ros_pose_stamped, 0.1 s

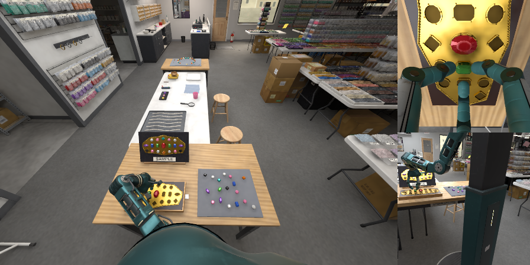R 479 146 63, 0 0 -100, -64 77 0, 28, tips 0 -22 152, 19 11 152, -19 11 152. Base. Head -19 45. Camera 107 -27 833, 67 -24 -71, -33 -94 0
pose: {position: {x: 0.4787, y: 0.1456, z: 0.0626}, orientation: {x: -0.341, y: 0.940, z: 0.000, w: 0.002}}
gripper: {position: 0.0280}
thumb: {thumb_x: 0.0000, thumb_y: -0.0225, thumb_z: 0.1523}
index: {index_x: 0.0190, index_y: 0.0110, index_z: 0.1519}
middle: {middle_x: -0.0195, middle_y: 0.0112, middle_z: 0.1520}
base: {forward: 0.0000, left: 0.0000, turn_left: 0.000}
head: {pan: -0.339, tilt: 0.786}

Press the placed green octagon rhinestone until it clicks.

pose: {position: {x: 0.4788, y: 0.1456, z: 0.0631}, orientation: {x: -0.341, y: 0.940, z: 0.000, w: 0.001}}
gripper: {position: 0.0256}
thumb: {thumb_x: 0.0000, thumb_y: -0.0199, thumb_z: 0.1527}
index: {index_x: 0.0167, index_y: 0.0104, index_z: 0.1526}
middle: {middle_x: -0.0185, middle_y: 0.0103, middle_z: 0.1530}
